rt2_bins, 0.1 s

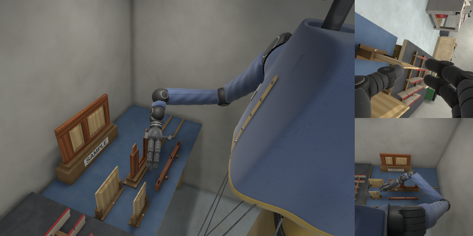R 479 -13 234, -26 84 -48, -22 43 87, 36, tips 0 -30 176, 15 28 178, -15 29 178. Base. Camera 246 601 972, 19 -80 -58, -95 -30 11

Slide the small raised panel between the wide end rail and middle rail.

0 129 135 129 117 117 144 195 128 128 128 128 128 128 128 128 128 128 128 128
